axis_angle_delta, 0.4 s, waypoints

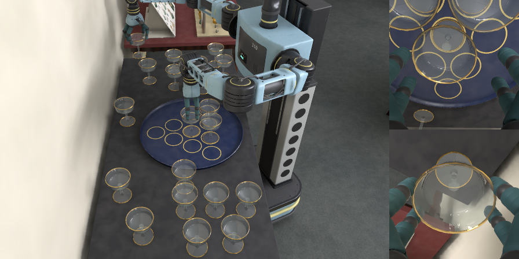R 412 -610 176, 0 0 -100, 99 16 0, 70, tips 19 -43 131, 19 43 132, -19 44 132, -19 -44 132. L 371 -11 147, 1 0 -100, 34 94 0, 91, tips 19 54 131, 19 -54 131, -19 -53 131, -19 53 131. Base. Camera 803 1015 1080, -29 -67 -69, -91 41 -1

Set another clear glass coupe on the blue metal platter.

right position: -0.5 9.1 7.0; rotation: 0.88 0.39 -0.29 0.2; gripper: 5.6; thumb: 0.0 0.8 0.0; index: 0.0 -1.2 0.0; middle: 0.0 -1.4 0.0; ring: 0.0 1.3 0.0
left position: 1.7 8.6 2.3; rotation: -0.01 0.00 1.00 5.7; gripper: 9.1; thumb: 0.0 0.0 0.0; ring: 0.0 0.0 0.0
base: 0.0 0.0 0.0
